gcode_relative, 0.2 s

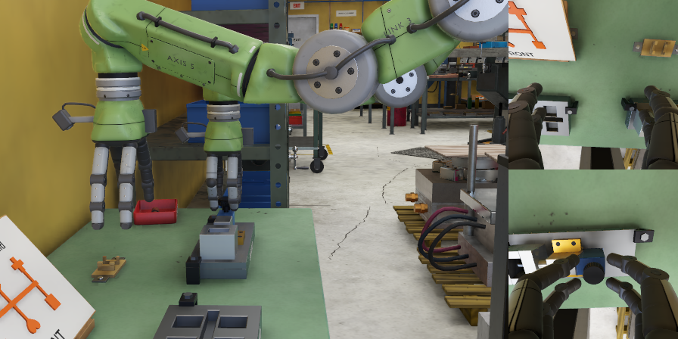R 409 -203 94, 0 0 -100, -5 -100 0, 34, tips 18 -25 147, 18 25 147, -18 25 147, -18 -25 147. L 529 69 152, 0 0 -100, 0 -100 0, 126, tips 18 74 147, 18 -74 147, -18 -74 147, -18 74 147. Base. Camera 323 885 353, 3 -98 -18, -100 -3 -2

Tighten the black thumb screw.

T1 G91 G1 X-0.1 Y-0.1 Z1.4 A0.0 B-0.1 C20.9 S34.5
